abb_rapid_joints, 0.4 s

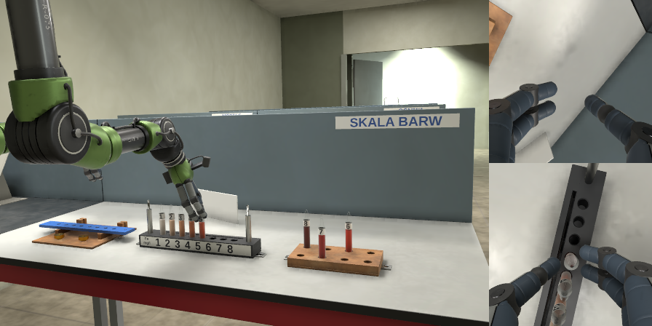R joints -28 -3 95 -10 -51 160, 504 -69 99, 23 -31 -92, -73 -68 5, 20, tips 0 -19 146, 12 18 147, -12 18 147. L joints 24 -16 111 -39 -34 -124, 465 443 166, 44 25 -87, 47 76 45, 30, tips 0 24 145, 12 -23 147, -12 -23 147. Torso joints 767. Base. Camera -157 -962 363, 67 73 -12, 73 -68 -4
T_ROB_R: MoveAbsJ [-28.3,-2.7,95.1,-9.7,-50.9,159.9], vmax, fine, tool0;
T_ROB_R: g_MoveTo 20.2;
T_ROB_R: Set_thumb [0.0,-19.2,145.6];
T_ROB_R: Set_index [11.5,18.2,146.6];
T_ROB_R: Set_middle [-11.5,18.1,146.7];
T_ROB_L: MoveAbsJ [24.1,-16.0,110.7,-39.0,-34.4,-124.2], vmax, fine, tool0;
T_ROB_L: g_MoveTo 29.9;
T_ROB_L: Set_thumb [0.0,24.1,145.5];
T_ROB_L: Set_index [11.5,-22.8,146.6];
T_ROB_L: Set_middle [-11.5,-23.1,146.6];
Set_torso [767.1];
Set_base [0.0,0.0,0.0];

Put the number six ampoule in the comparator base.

T_ROB_R: MoveAbsJ [-21.0,-1.9,106.1,-3.9,-61.2,150.1], vmax, fine, tool0;
T_ROB_R: g_MoveTo 20.0;
T_ROB_R: Set_thumb [0.0,-19.1,145.6];
T_ROB_R: Set_index [11.5,18.3,146.5];
T_ROB_R: Set_middle [-11.5,18.3,146.9];
T_ROB_L: g_MoveTo 30.5;
T_ROB_L: Set_thumb [0.0,24.4,145.5];
T_ROB_L: Set_index [11.5,-23.1,146.7];
T_ROB_L: Set_middle [-11.5,-23.5,146.7];
Set_base [0.0,0.1,0.0];
